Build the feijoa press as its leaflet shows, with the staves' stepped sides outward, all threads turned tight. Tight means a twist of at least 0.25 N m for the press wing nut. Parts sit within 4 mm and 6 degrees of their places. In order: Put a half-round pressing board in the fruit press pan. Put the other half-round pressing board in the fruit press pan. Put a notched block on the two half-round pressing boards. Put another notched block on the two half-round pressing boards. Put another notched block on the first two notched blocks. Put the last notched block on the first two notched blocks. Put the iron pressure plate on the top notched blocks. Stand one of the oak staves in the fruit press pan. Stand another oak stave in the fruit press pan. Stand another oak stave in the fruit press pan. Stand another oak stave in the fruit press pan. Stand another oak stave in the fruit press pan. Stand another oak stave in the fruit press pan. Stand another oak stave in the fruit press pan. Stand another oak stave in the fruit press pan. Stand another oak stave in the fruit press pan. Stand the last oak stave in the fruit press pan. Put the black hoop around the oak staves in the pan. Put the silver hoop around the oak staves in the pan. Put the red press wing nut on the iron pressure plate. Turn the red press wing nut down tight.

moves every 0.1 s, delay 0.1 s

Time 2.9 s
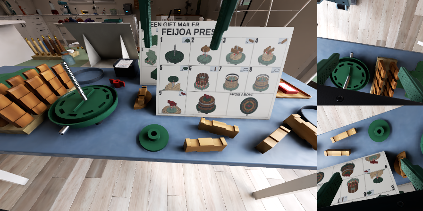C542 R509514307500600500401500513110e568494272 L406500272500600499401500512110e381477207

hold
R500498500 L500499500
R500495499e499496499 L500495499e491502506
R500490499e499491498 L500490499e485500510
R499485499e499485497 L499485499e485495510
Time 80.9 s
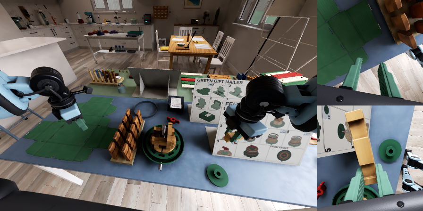C542 R560594309507600502533500406021e624533265 L418595321500600500565500424031e362540267

R440491508500475500500
R440490508500474500500
R441490508500474501500e457491531
R441490508500475501500
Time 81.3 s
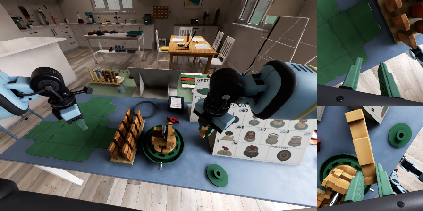C542 R538590312506600504563499422021e606530280 L418595321500600500565500424031e362540267

R441490508500475500500
R440490508500474500500
R440492508500474500500
R440496508501474501500
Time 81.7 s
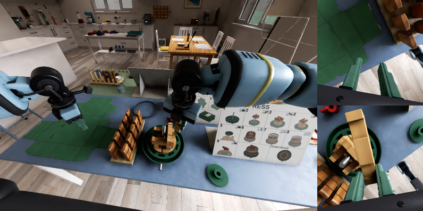C542 R509586316504600505590499455021e584528290 L418595321500600500565500424031e362540267

R447510506501475501500
R456528505501477501500
R473544504500483500500
R493553502500491500500
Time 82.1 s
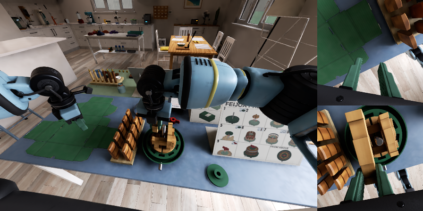C542 R493599318502600506599499484021e567535295 L418595321500600500565500424031e362540267

R505547500501496501500
R508534500e505514501
R505518500
R502507499
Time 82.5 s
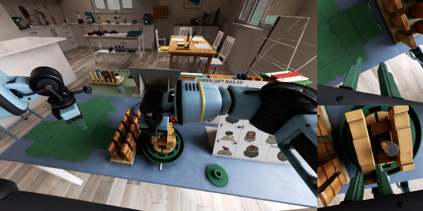C542 R495611317500600507599500486021e568542295 L418594321500600500565500424031e362540267

hold
hold
hold
R501500500
R503501500
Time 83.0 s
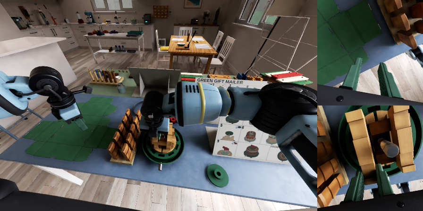C542 R495611317501600507599500486021e569542295 L418594321500600500565500424031e362540267

R503503499
R502505499500499500500
R501506500
R501506500
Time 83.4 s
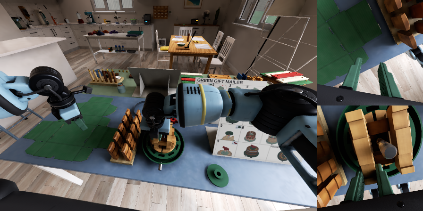C542 R496613317500600507599500487021e570543295 L418594321500600500565500424031e362540267

R501505500
R500505500
hold
hold
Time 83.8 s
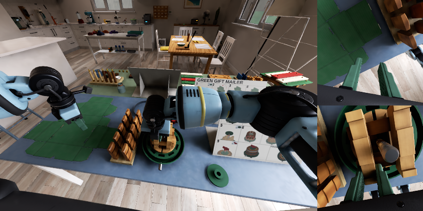C542 R496615317501600507599500487021e569544295 L418594321500600500565500424031e362540267

R500500500
hold
R500500500500500500510
hold
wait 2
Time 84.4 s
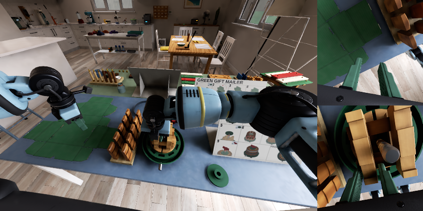C542 R496615317501600507599500487031e569544295 L418594321500600500565500424031e362540267

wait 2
R500491500
R501480500
R506464498500499500500
R515456494499497500529
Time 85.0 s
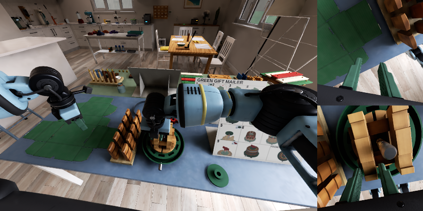C542 R497609317501600507599500487031e571540295 L418594321500600500565500424031e362540267

R532469488499494500500
R549492482499490499500
R556511478498489499500
R557521478498489500500
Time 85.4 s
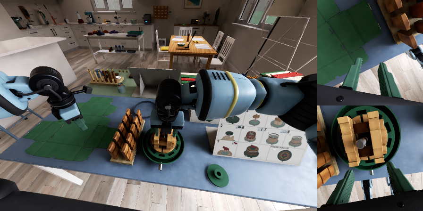C542 R515601310500600506600500500060e590537290 L418594321500600500565500424031e362540267

R556526478498488500500e553511475
R556526478498488499500e550509471
R556525478498489499500e548510467
R555525478498489499500e546512463
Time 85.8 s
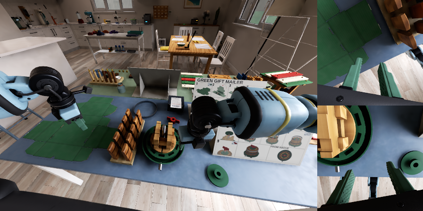C542 R536610302499600504599500515060e612542277 L418595321500600500565500424031e362540267

R555525478498489499500e544512459
R554525479498489499500e539510457
R548532481498490499500e532513460
R538535485499492500500e521515468
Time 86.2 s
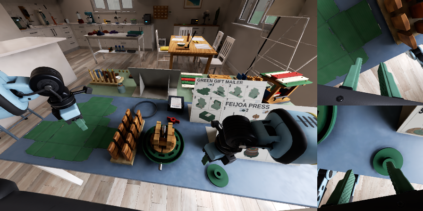C542 R560622292500600501595500531060e629547260 L418595321500600500565500424031e362540267

R523532491e510512483
R510524497500499499500
R502512500
R499504500500500500500
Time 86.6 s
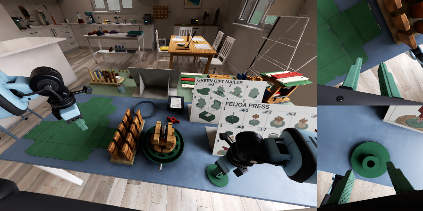C542 R568634289500600500593500536060e632551255 L418595321500600500565500424031e362540267

hold
hold
R501504499
R501509498
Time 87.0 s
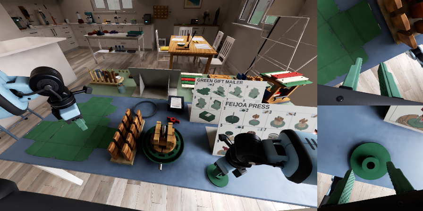C542 R568635289500600500593500536060e632551255 L418595321500600500565500424031e362540267

R501517497
R501522498
R501520499
R500514500
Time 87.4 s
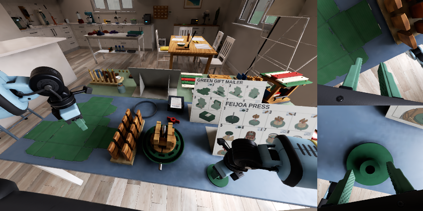C542 R568643288500600500593500536060e631555256 L418595321500600500565500424031e362540267

hold
hold
R500500500
hold
R500500500500500500464
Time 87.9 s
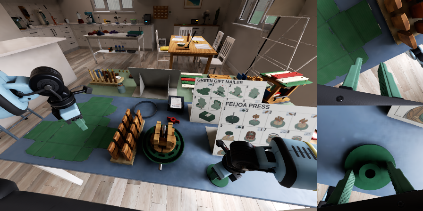C542 R568644288500600500593500536060e631556256 L418595321500600500565500424031e362540267

hold
hold
hold
hold
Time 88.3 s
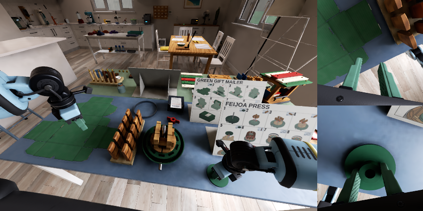C542 R568644288500600500593500536038e631556256 L418595321500600500565500424031e362540267

hold
R499490500
R499478500
R495460503500503500500e503480499
R490446506500507500500e499475504
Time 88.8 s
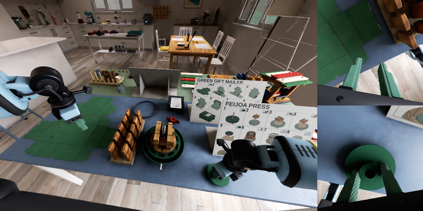C542 R568638288500600500593500536038e631552255 L418595321500600500565500424031e362540267

R481442512500514500500e494475512
R472446517500520500500e485478523
R463454522500526500500e474480534
R457461526500530500500e467482539
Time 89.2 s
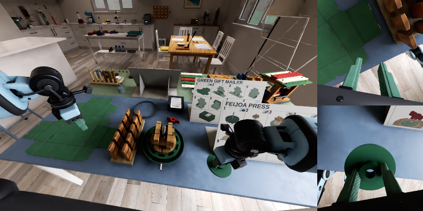C542 R559615294500600500599500513038e625543264 L418595321500600500565500424031e362540267

R452468529500533500500e460484541
R450473530500535500500e455485539
R449475530501536501500
R449475529501536501500
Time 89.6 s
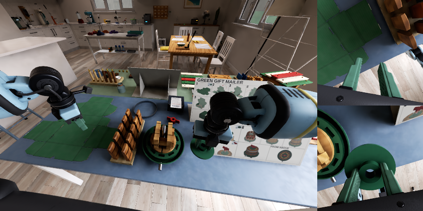C542 R536602308500600500590500457038e607537281 L418595321500600500565500424031e362540267

R450475529500536500500
R450475530500536500500
R450480530501536500500
R454486527501533501500
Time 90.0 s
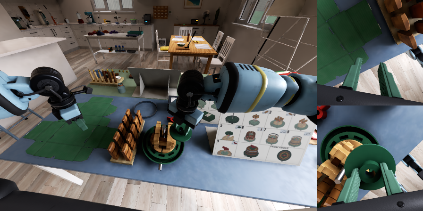C542 R517593319500600499561499421038e585532291 L418595321500600500565500424031e362540267

R469500518501522501500
R487512509501510500500e484503504
R498512502500503500500
R501504500
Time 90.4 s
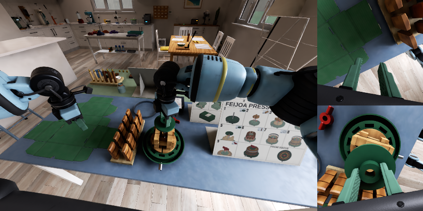C542 R505594326500600500537500407038e575533293 L418595321500600500565500424031e362540267

hold
R500499500
R500499500
R499503500
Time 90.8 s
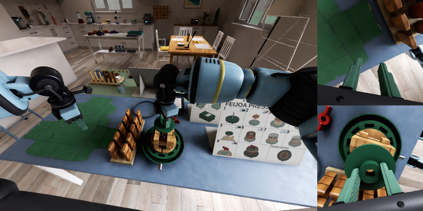C542 R505595326500600500537500407038e575533293 L418595321500600500565500424031e362540267

R499507500
R499514500
R500518500
R500520500
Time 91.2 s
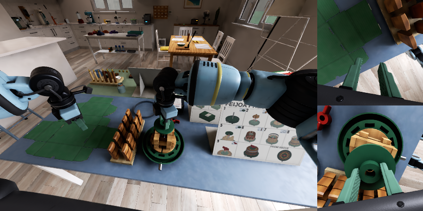C542 R505601326500600499537500407038e575536294 L418595321500600500565500424031e362540267

R500517500
R500513499
R500507500
R500503500
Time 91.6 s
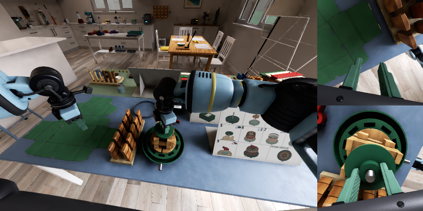C542 R505607326500600500537500407038e574539294 L418595321500600500565500424031e362540267

hold
hold
R500501499500500500512
hold
